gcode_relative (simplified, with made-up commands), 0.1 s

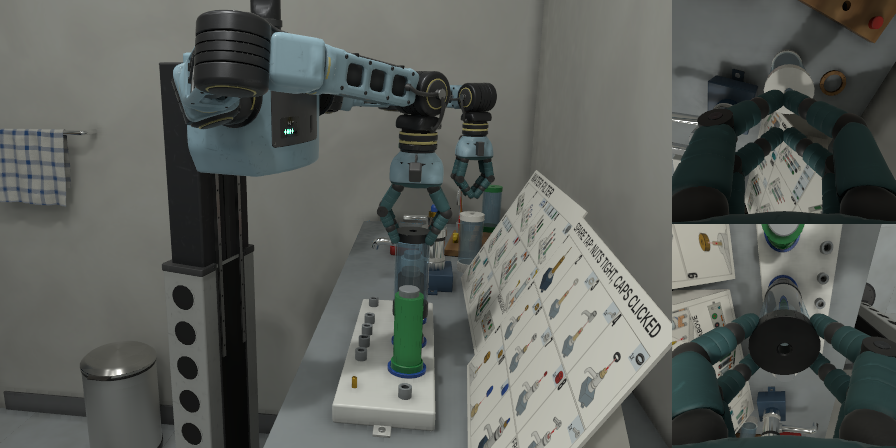R 424 -185 220, -2 0 -100, -97 -26 2, 38, tips 20 -26 130, 19 28 131, -19 28 131, -19 -27 131. L 419 324 198, 0 0 -100, 87 50 0, 0, tips 18 6 130, 19 -7 131, -19 -7 130, -19 6 130. Base. Camera 675 -1070 464, -39 89 -24, 92 40 0

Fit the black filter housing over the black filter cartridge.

T1 G91 G1 X-0.1 Y0.0 Z-6.1 A0.0 B0.0 C0.0 S23.0
